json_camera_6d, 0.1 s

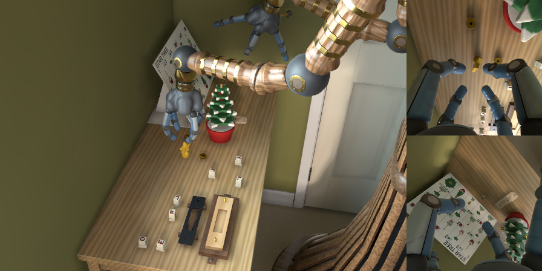R 177 -346 1699, -30 54 79, -30 73 -62, 59, tips 0 -39 178, 146 0 158, 0 40 179, -146 0 157. L -69 -11 1545, -6 80 60, 84 -29 47, 55, tips 0 38 179, 38 0 179, 0 -37 179, -37 0 179. Base. Camera 1034, 0 -80 -60
{"right": {"position": [0.177, -0.346, 1.699], "rotation": [0.904, 0.423, 0.061, -0.300, 0.729, -0.615], "gripper": 0.059, "thumb": [0.000, -0.039, 0.178], "index": [0.146, 0.000, 0.158], "middle": [0.000, 0.040, 0.179], "ring": [-0.146, 0.000, 0.157]}, "left": {"position": [-0.069, -0.011, 1.545], "rotation": [-0.547, -0.528, 0.650, 0.835, -0.291, 0.466], "gripper": 0.055, "thumb": [0.000, 0.038, 0.179], "index": [0.038, 0.000, 0.179], "middle": [0.000, -0.037, 0.179], "ring": [-0.037, 0.000, 0.179]}, "base": [0.000, 0.000, 0.000]}

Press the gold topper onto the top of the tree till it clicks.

{"right": {"position": [0.205, -0.363, 1.743], "rotation": [0.863, 0.490, 0.121, -0.343, 0.746, -0.571], "gripper": 0.060, "thumb": [0.000, -0.039, 0.178], "index": [0.145, 0.000, 0.159], "middle": [0.000, 0.040, 0.179], "ring": [-0.146, 0.000, 0.157]}, "left": {"position": [-0.064, 0.002, 1.564], "rotation": [-0.569, -0.498, 0.654, 0.822, -0.338, 0.458], "gripper": 0.056, "thumb": [0.000, 0.038, 0.179], "index": [0.037, 0.000, 0.179], "middle": [0.000, -0.037, 0.179], "ring": [-0.038, 0.000, 0.179]}, "base": [0.000, 0.000, 0.000]}
